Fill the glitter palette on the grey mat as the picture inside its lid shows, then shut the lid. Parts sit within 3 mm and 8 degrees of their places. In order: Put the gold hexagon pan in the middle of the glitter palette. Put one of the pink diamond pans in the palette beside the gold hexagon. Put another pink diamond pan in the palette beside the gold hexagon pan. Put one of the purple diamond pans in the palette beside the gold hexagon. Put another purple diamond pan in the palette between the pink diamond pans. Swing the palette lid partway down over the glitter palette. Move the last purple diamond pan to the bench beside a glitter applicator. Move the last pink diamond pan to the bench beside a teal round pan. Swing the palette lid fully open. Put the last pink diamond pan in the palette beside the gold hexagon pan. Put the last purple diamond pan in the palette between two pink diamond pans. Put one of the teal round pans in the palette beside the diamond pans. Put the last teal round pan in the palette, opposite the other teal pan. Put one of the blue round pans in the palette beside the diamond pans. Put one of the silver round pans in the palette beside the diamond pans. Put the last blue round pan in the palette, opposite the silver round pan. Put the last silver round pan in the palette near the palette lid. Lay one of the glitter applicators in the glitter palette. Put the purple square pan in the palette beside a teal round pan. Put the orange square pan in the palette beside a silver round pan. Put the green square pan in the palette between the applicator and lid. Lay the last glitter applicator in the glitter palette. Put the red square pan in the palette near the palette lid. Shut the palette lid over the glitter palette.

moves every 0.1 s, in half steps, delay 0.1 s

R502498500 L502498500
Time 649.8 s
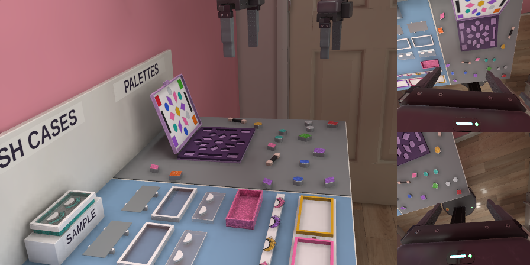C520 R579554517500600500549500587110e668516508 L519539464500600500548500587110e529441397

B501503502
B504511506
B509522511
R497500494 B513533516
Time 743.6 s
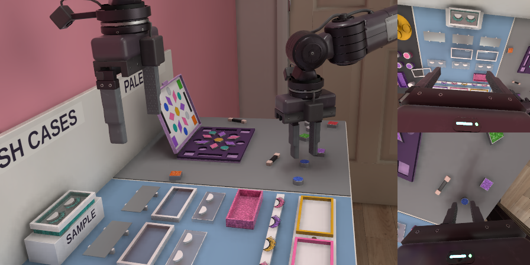C520 R548593453500600501597500524031e635520473 L474550391500600500529500596110e499452328

hold
hold
hold
R502506502
R502514500
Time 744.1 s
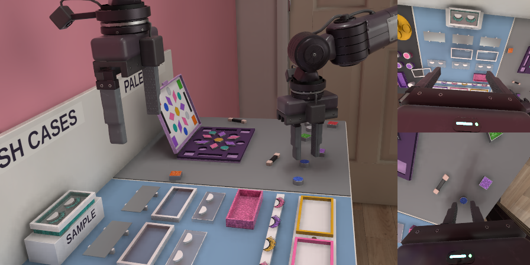C520 R549594452500600500597500524031e635520473 L474550391500600500529500596110e499452328

R502516500
R500514500
R502510500
R502506500
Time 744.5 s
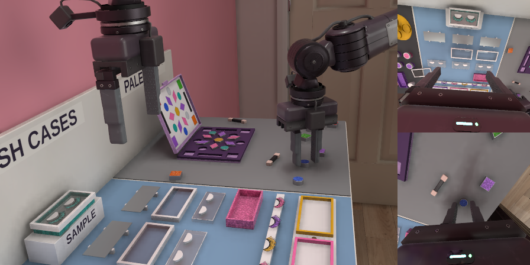C520 R549597452500600500597500524031e634520471 L474550391500600500529500596110e499452328

hold
hold
R502498502500502500484
hold
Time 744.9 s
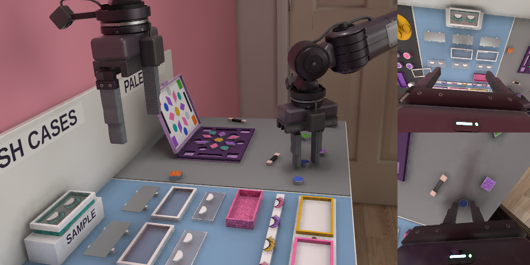C520 R549598452500600500597500524031e634520471 L474550391500600500529500596110e499452328

hold
hold
hold
hold
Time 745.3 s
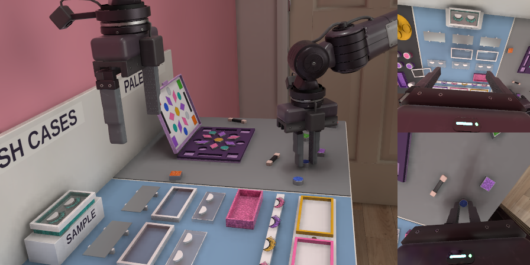C520 R549598452500600500597500523020e634520471 L474550391500600500528500596110e499452328

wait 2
R499488504500488500500
R491478511498474500500
R474476530498462500500
R458480550500452500500
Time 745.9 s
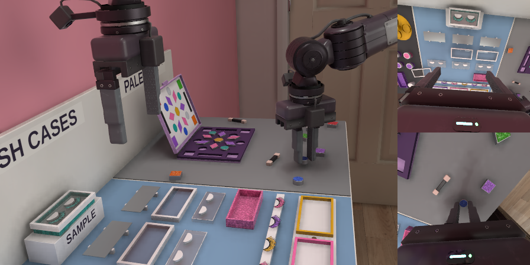C520 R548595453500600500595500532020e634520471 L474550391500600500529500596110e499452328

R442484568500446500500
R434488577500446500500
R430492582500448500500
R430496582500446500500
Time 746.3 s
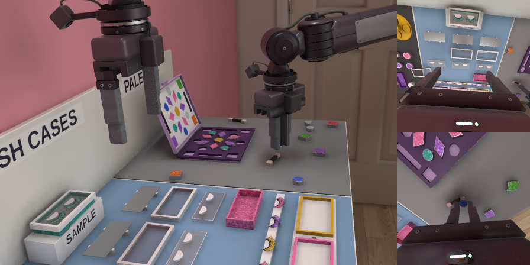C520 R536592467500600500575500566020e625524464 L474550391500600500528500596110e499452328

R439500573500446502500
R448504561500448502500
R465506543502456502500
R481506525502466500500
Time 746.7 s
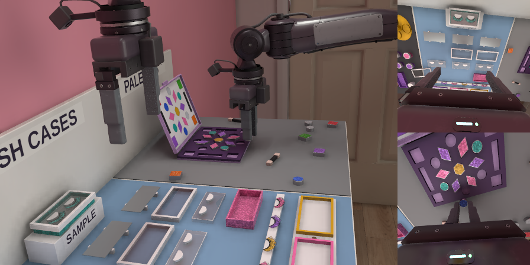C520 R522592483500600499543500590020e609528463 L474550391500600500529500596110e499452328

R495504511500482500500
R501500504
hold
hold
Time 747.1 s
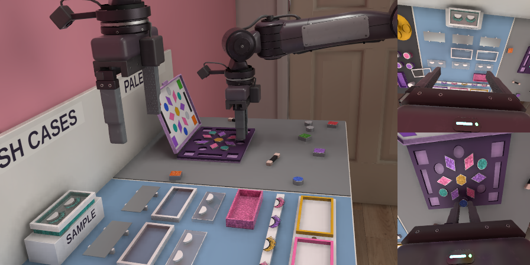C520 R519593486500600500529500596020e605528465 L474550391500600500529500596110e499452328

R502504500
R502510500
R502512500
R502512500500498500500
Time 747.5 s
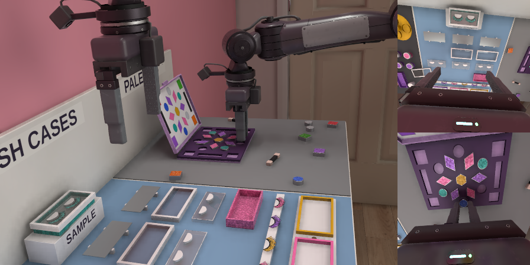C520 R519595486500600500529500596020e605528466 L474550391500600500528500596110e499452328

R502510500
R502506500
hold
hold
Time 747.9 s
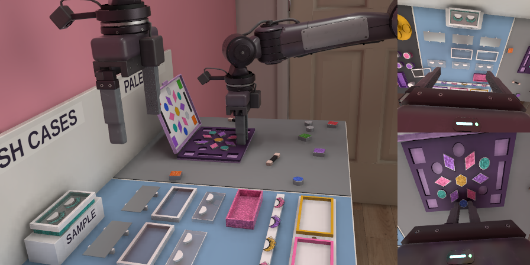C520 R519597486500600500528500596020e605528467 L474550391500600500529500596110e499452328

R502500500500500500510
R502498500500500500506
hold
hold
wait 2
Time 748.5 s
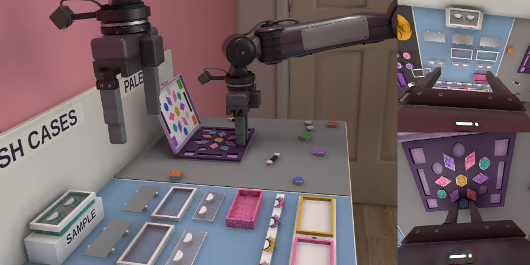C520 R519597486500600500528500596026e605528467 L474550391500600500529500596110e499452328

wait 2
R502488502
R506480503
R532482512500494500500
R566488524500488500505
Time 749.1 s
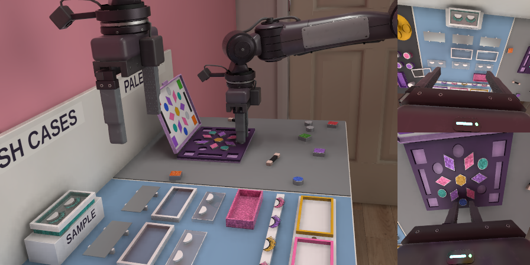C520 R519595486500600500528500596026e606528466 L474550391500600500529500596110e499452328

R593492534500486502500
R612492542500486500500e558488464
R619492547500486500500
R617494547500484500500
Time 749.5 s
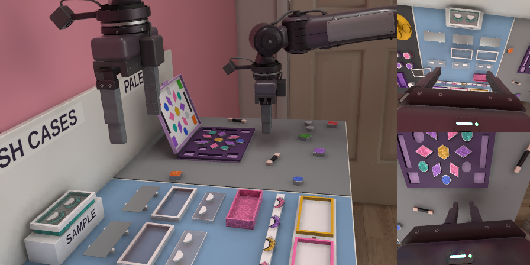C520 R538592493500600500518500598028e618526459 L475550391500600500529500596110e499452328

R606500540500484498500
R589506533500486498500
R562510524500488500500
R534510516500492500500
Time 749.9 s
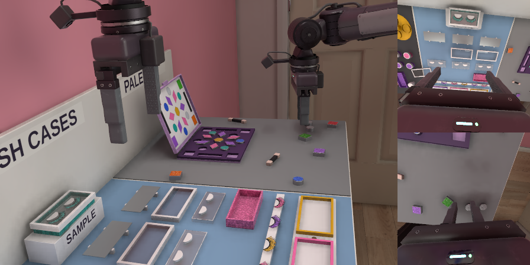C520 R561592502500600500507500600031e625522449 L474550391500600500528500596110e499452328

R515504508500496500500
R506500501
hold
hold
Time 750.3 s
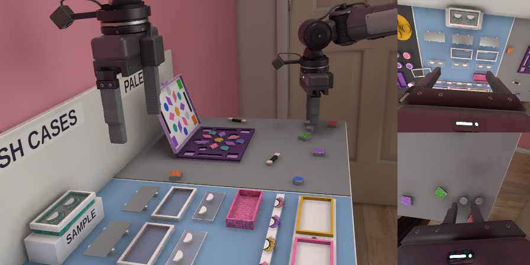C520 R565594504500600500503500600031e627522449 L474550391500600500529500596110e499452328

R502508500
R502514502
R502516502
R502514500
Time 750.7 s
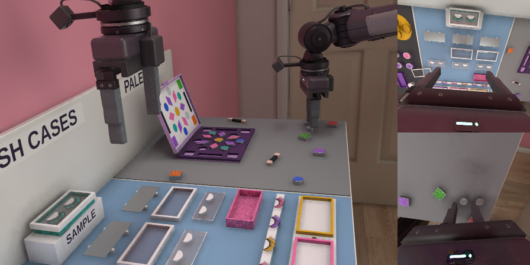C520 R565596504500600500503500600031e628522451 L474550391500600500529500596110e499452328

R502510500
R500506500
hold
hold
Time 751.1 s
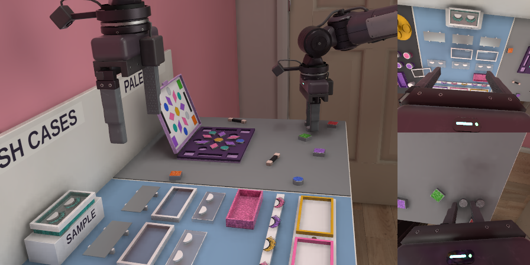C520 R565598504500600500503500600031e630521453 L474550391500600500529500596110e499452328

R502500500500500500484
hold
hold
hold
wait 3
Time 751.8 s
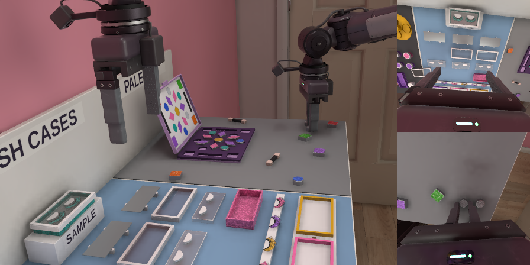C520 R565598504500600500503500600020e630521454 L474550391500600500529500596110e499452328

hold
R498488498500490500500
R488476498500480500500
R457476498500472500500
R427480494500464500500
